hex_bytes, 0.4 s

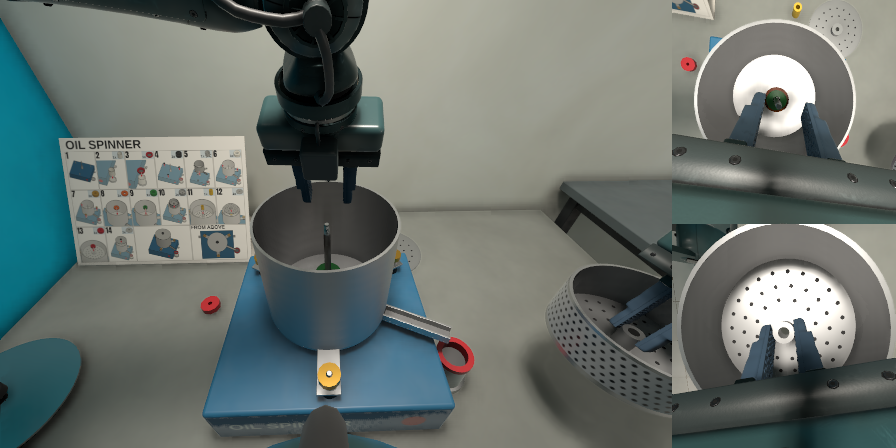R 372 312 183, -39 92 -8, -20 0 98, 22. L -11 181 297, 2 92 38, 100 0 -5, 40. Base. Head -2 38. Camera 494, 0 62 79, 100 0 0

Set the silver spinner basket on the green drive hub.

BA39475A9800800800E87BE08029536EE89CA62A25800800800800800
